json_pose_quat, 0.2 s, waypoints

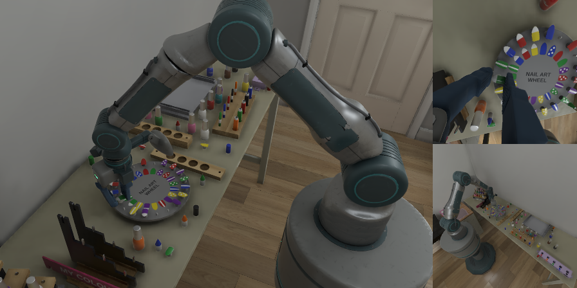R 548 264 876, 8 -8 -99, -18 -98 6, 25. Base. Camera -62 692 1672, 45 -62 -64, -78 -62 5
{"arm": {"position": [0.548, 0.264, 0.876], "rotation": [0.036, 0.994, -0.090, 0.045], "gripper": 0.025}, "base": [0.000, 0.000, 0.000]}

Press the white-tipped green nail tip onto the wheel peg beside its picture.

{"arm": {"position": [0.544, 0.263, 0.866], "rotation": [0.043, 0.998, 0.010, 0.052], "gripper": 0.000}}
